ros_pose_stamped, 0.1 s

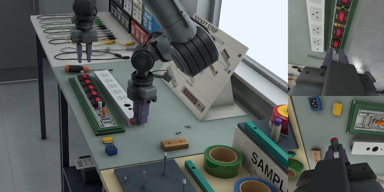R 185 -117 71, 0 1 -100, -26 96 0, 20. L 100 300 120, 0 0 -100, -100 1 0, 25. Base. Camera -280 -1317 786, 33 83 -44, 94 -34 5
right_pose: {position: {x: 0.1848, y: -0.1170, z: 0.0710}, orientation: {x: -0.133, y: 0.991, z: 0.002, w: 0.001}}
right_gripper: {position: 0.0201}
left_pose: {position: {x: 0.1002, y: 0.2999, z: 0.1198}, orientation: {x: 0.703, y: -0.711, z: -0.001, w: 0.001}}
left_gripper: {position: 0.0245}
base: {forward: 0.0000, left: 0.0000, turn_left: 0.000}

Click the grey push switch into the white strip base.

right_pose: {position: {x: 0.1942, y: -0.1079, z: 0.0750}, orientation: {x: 0.024, y: 0.999, z: 0.029, w: 0.010}}
right_gripper: {position: 0.0000}
left_pose: {position: {x: 0.1021, y: 0.2964, z: 0.1198}, orientation: {x: 0.703, y: -0.711, z: -0.001, w: 0.002}}
left_gripper: {position: 0.0415}
